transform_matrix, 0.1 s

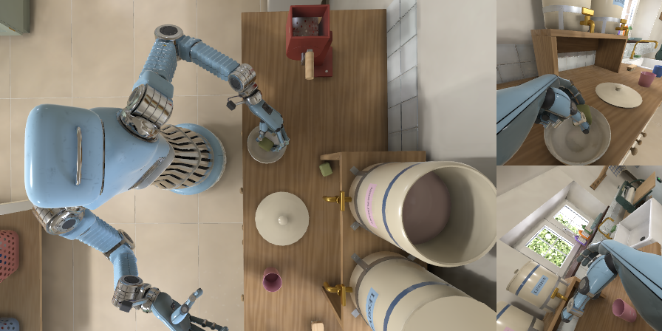R 541 -94 356, 26 96 8, 97 -26 -1, 108, tips 16 23 126, 25 155 127, 7 155 127, -11 156 122, -28 156 103. L 316 365 103, 20 -63 -75, -96 -29 0, 47, tips 16 -59 128, 25 -122 127, 7 -123 127, -10 -64 58, -22 -63 51. Camera 347 273 1072, -2 -1 -100, 71 70 -2
right matrix: -0.015 0.965 0.261 0.541 -0.080 -0.261 0.962 -0.094 0.997 -0.006 0.081 0.356; gripper: 0.108; thumb: 0.016 0.023 0.126; index: 0.025 0.155 0.127; middle: 0.007 0.155 0.127; ring: -0.011 0.156 0.122; little: -0.028 0.156 0.103
left matrix: 0.219 -0.956 0.197 0.316 -0.719 -0.294 -0.629 0.365 0.659 -0.004 -0.752 0.103; gripper: 0.047; thumb: 0.016 -0.059 0.128; index: 0.025 -0.122 0.127; middle: 0.007 -0.123 0.127; ring: -0.010 -0.064 0.058; little: -0.022 -0.063 0.051

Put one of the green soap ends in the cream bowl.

right matrix: -0.015 0.965 0.260 0.541 -0.080 -0.261 0.962 -0.094 0.997 -0.007 0.081 0.356
left matrix: 0.234 -0.956 0.179 0.316 -0.758 -0.294 -0.582 0.363 0.608 0.001 -0.794 0.092; gripper: 0.032; thumb: 0.016 -0.072 0.126; index: 0.024 -0.111 0.126; middle: 0.007 -0.111 0.125; ring: -0.010 -0.065 0.058; little: -0.022 -0.062 0.050
